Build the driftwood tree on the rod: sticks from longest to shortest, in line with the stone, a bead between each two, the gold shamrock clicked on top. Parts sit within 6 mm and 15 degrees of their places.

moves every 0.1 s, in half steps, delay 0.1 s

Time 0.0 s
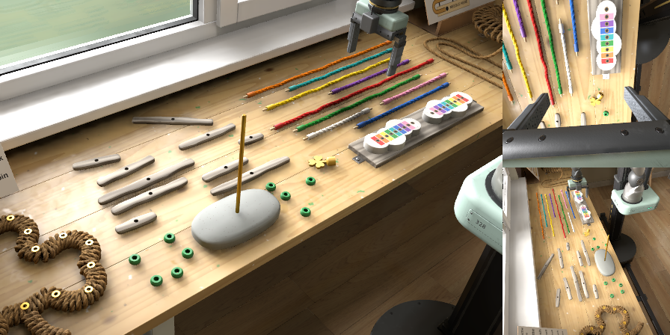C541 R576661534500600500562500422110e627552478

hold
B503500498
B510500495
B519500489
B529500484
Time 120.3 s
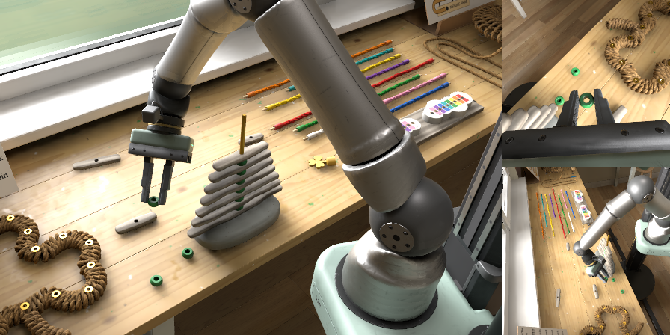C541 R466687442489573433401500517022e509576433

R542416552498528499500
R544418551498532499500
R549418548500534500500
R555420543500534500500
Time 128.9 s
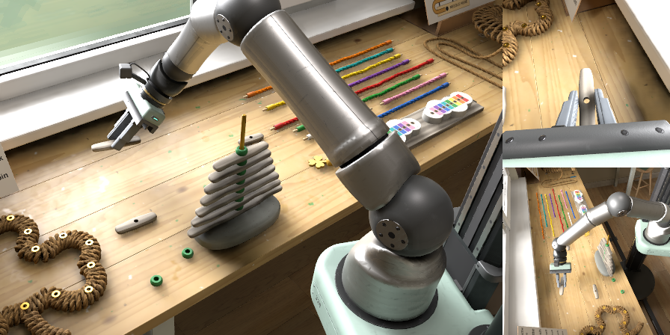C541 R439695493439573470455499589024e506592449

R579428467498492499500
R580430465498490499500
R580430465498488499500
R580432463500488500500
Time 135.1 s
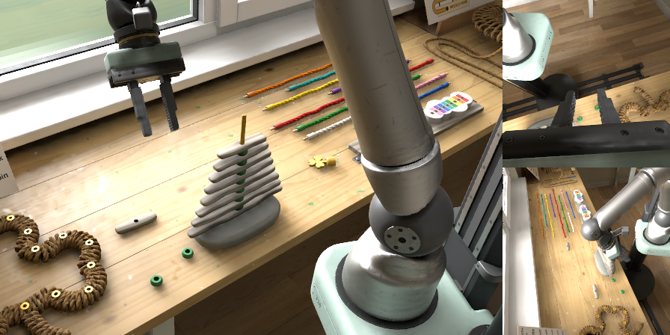C541 R472637424531573440411500454032e523559414

R475564477500464500500
R480584482500468500500
R485600488500472500500
R492606492500478500500
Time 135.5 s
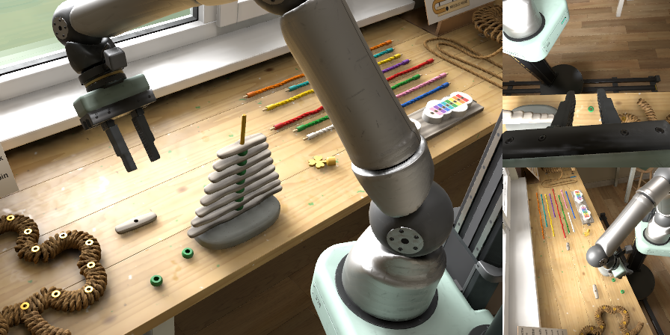C541 R466651419547573450427500431032e511567414

R495608495499482502500
R499610498501484502500
R500610500502486501500
R501608502502488501500
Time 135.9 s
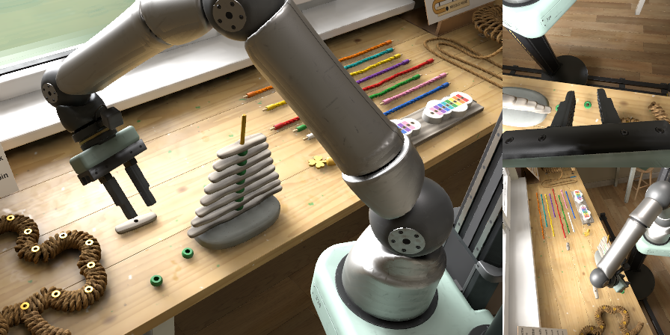C541 R464678417555573459440500420032e497580416

R501606502499488502500
R501594502499488502500
R501574502502492501500
R500542500502496501500
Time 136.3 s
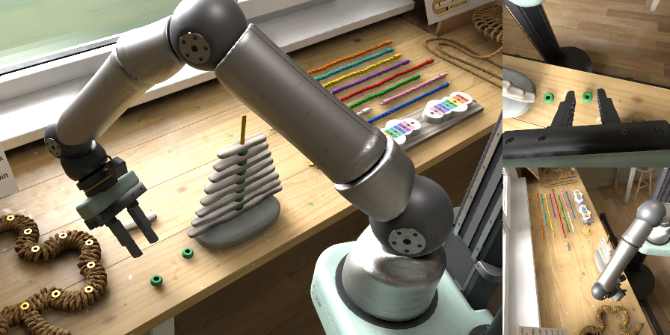C541 R465698418558573463447500415032e489589418

hold
hold
hold
R512522495
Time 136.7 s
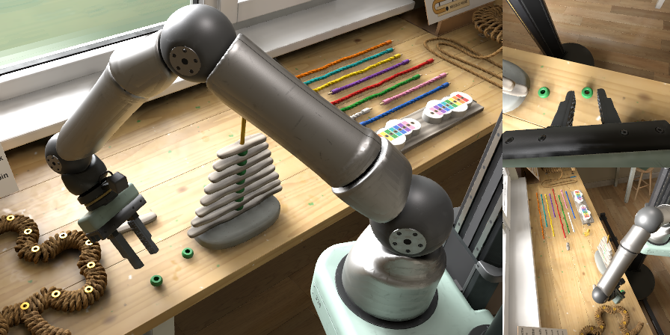C541 R465703418558573465448500414032e487593418

R522544487
R522548485
R517538490
R512526493
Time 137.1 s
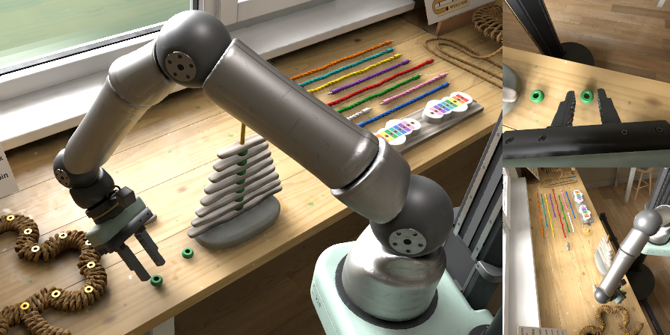C541 R468710416558573465448500414032e485595418

R507514496
R502506499
hold
R500500500
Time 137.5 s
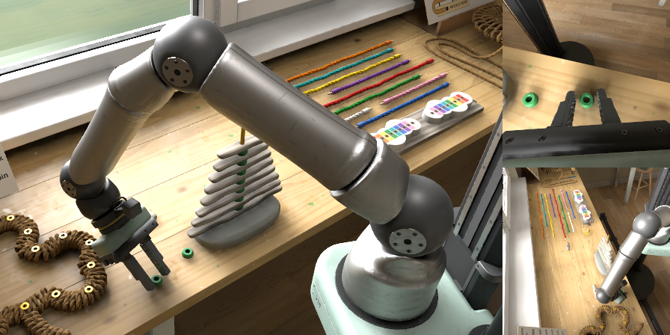C541 R470714415558573465448500414032e485597418

R500500500500500500468
hold
hold
hold
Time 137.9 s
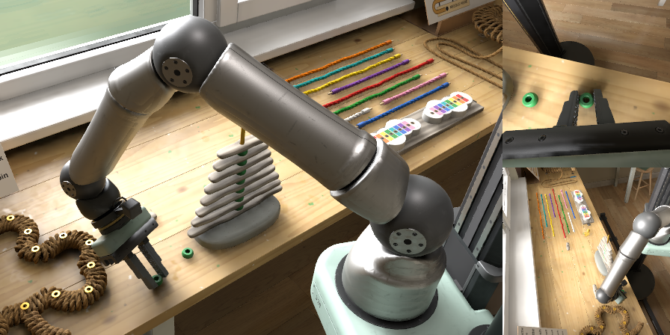C541 R470714415558573465448500415022e485597418

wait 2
R492480506
R484460512500498500500
R493448519500488500500
R506442524500476500500
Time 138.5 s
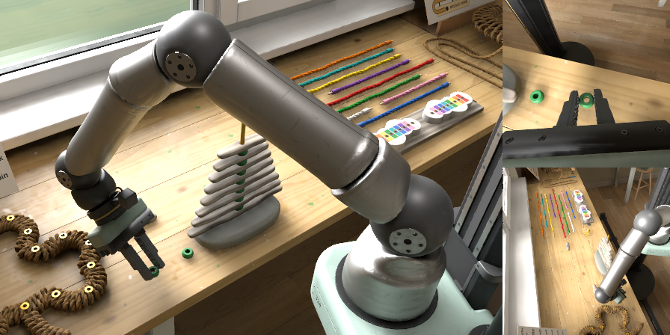C541 R468709417559573466450500414022e486595418

R519436530500468500500
R526434534501464498500
R530432535501462498500
R534430536501460498500
